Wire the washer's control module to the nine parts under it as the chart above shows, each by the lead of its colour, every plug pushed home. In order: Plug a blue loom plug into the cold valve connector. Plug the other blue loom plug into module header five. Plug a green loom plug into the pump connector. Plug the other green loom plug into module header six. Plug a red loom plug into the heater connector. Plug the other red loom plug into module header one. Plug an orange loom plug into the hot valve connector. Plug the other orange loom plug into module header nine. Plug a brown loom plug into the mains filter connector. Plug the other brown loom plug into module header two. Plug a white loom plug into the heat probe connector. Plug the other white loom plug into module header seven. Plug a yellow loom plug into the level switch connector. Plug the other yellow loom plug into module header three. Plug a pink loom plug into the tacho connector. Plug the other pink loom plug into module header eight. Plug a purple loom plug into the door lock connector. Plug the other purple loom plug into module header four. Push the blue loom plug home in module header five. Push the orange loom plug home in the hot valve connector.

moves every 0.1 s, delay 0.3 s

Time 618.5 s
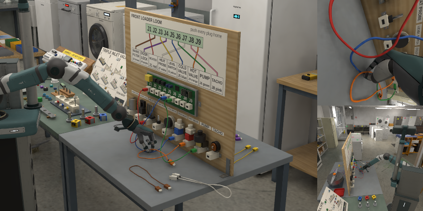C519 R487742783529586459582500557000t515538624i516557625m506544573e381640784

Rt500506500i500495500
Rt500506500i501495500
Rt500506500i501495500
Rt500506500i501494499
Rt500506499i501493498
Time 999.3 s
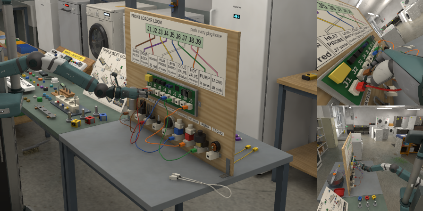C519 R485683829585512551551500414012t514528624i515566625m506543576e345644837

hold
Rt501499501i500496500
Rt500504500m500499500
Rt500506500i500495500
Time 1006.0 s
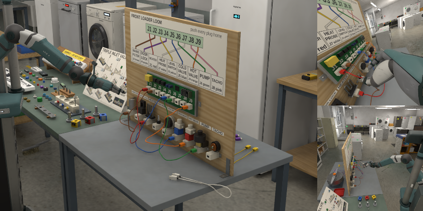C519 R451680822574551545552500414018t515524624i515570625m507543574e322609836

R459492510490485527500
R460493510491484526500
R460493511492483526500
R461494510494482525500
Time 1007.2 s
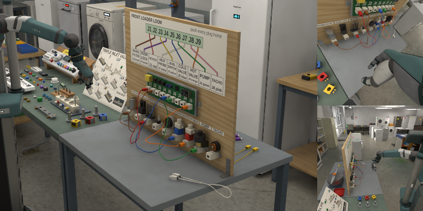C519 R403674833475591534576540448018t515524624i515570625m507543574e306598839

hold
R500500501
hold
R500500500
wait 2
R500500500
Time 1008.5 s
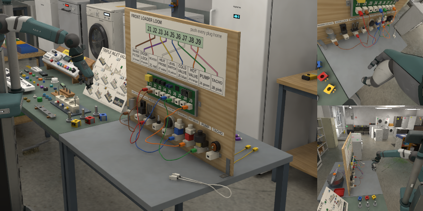C519 R404674833475591534576540448018t515524624i515570625m507543574e307598838

B527500511
B532500512
B535500513
B539501515
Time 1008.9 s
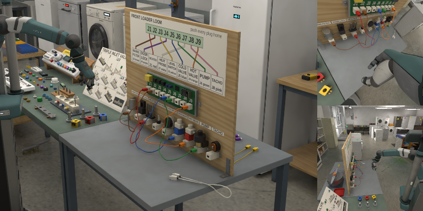C519 R406674827474591534577540450018t515524624i515570625m507543574e309598832

B543501517
B546501516
B550501517
B553501519
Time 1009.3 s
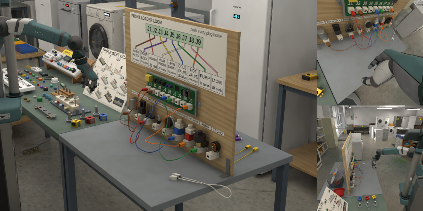C519 R410674818473591533579540453018t515524624i515570625m507543574e313598819

B556501520
R500500500500499500500 B558501521
B562501523
R500500500500500500500 B564502524
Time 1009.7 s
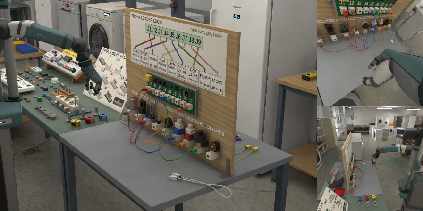C519 R417674806471591531581540458018t515524624i515570625m507543574e320598801

B566502524
B568502524
B570502524
R500500500 B572502525
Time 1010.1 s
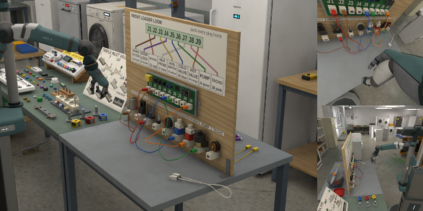C519 R425674792469591529584540463018t515524624i515570625m507543574e329598779

B572502525
B573502526
B574502527
B575502527
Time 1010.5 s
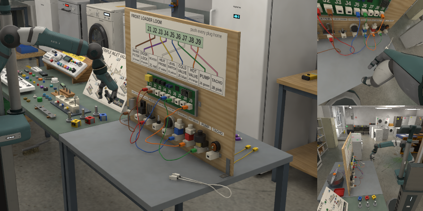C519 R438674774467591526587540470018t515524624i515570625m507543574e342598755

B575502527
B575502527
B576502528
B575502527
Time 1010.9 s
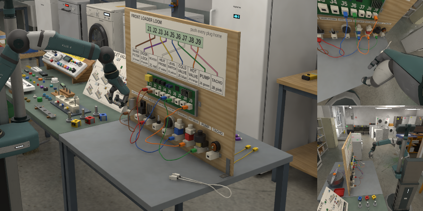C519 R452674757465591523589540478018t515524624i515570625m507543574e358598730

B574502527
B573502526
B572502526
B571502525
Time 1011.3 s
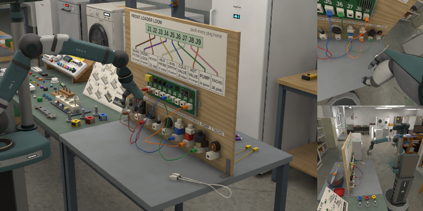C519 R467674742463591520590540485018t515524624i515570625m507543574e376598707

B569502525
B566502524
B564502523
B563502522
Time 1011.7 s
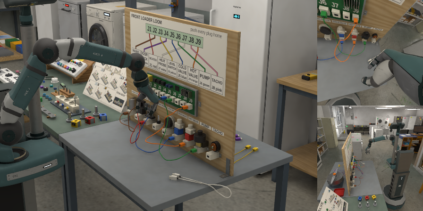C519 R483674728462591517591540493018t515524624i515570625m507543574e396598686

B561501521
B558501519
B554501520
B551501520
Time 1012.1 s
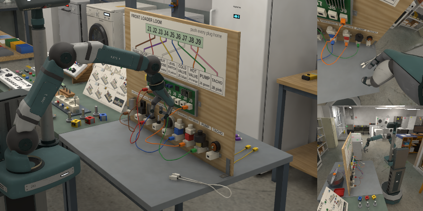C519 R499674717460591514592540500018t515524624i515570625m507543574e414598668

R500500500 B548501517
B545501516
B541501515
B537501513
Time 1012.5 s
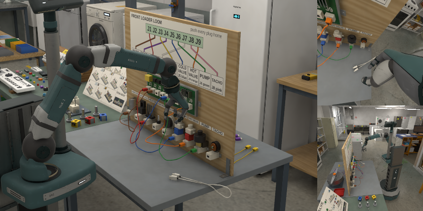C519 R512674708460591512591540505018t515524624i515570625m507543574e431598655

B534501511
B530501509
B526500507
B521500505
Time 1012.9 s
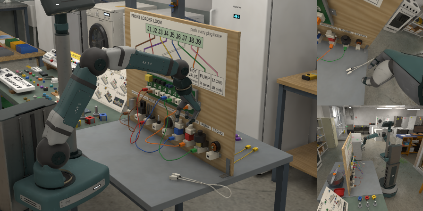C519 R523675702459591510591540510018t515524624i515570625m507543574e445598645

B517500506
B513500506
B509500504
hold
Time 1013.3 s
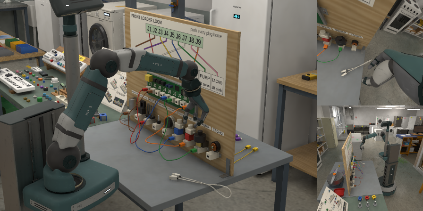C519 R530675699459591509591540512018t515524624i515570625m507543574e453598639

hold
hold
hold
hold
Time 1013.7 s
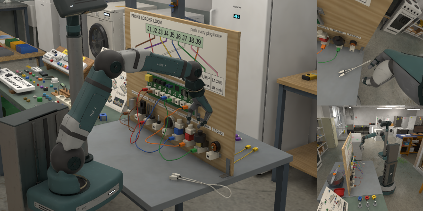C519 R533675697459591509591540513018t515524624i515570625m507543574e456598637

hold
R495505503500494497500 B500500500
R489511507500487494500
R484516510500481492500
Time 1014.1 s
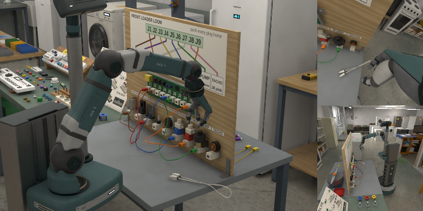C519 R533675697459591508591540513018t515524624i515570625m507543574e456598637

R480520512500477489500
R478522512500475488500
R477523512500475487500
R477523512500475487500
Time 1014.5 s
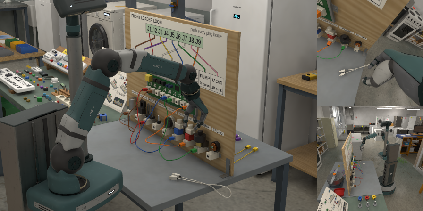C519 R529679700465594502590533529018t515524624i515570625m507543574e454596637

R477523511499475487500
R476523511499476486500
R475523511499476485500
R475524509499476485500
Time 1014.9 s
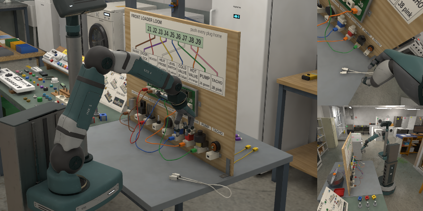C519 R521689704485598491578517561018t515524624i515570625m507543574e448594637

R476526509499477485500
R477533508499479486500
R480541506499482487500
R488540504499489492500
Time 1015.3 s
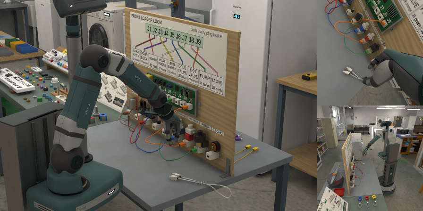C519 R512700708511599488552505585018t515524624i515570625m507543574e444593637

R495532502500496497500
R498518501
hold
hold
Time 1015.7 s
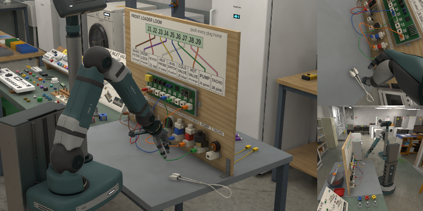C519 R505715711531595491529499596018t515524624i515570625m507543574e447597644

hold
R501511502
R502523504
R503532505499500500500
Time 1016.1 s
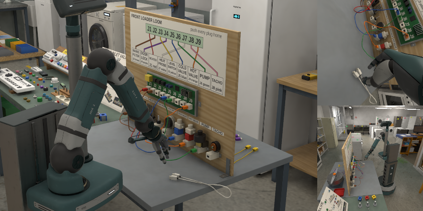C519 R505720711532594492529499596018t515524624i515570625m507543574e449599647

R503536505
R503534504
R503529501500500500500
R503520500
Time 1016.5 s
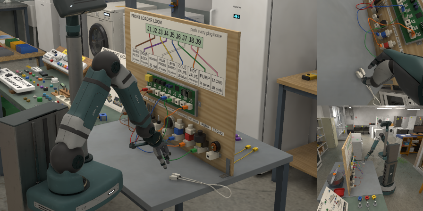C519 R505728713531595491529499596018t515524624i515570625m507543574e454603652

R503513499500501500500
R505506499
R506502498500501500500
R505500499
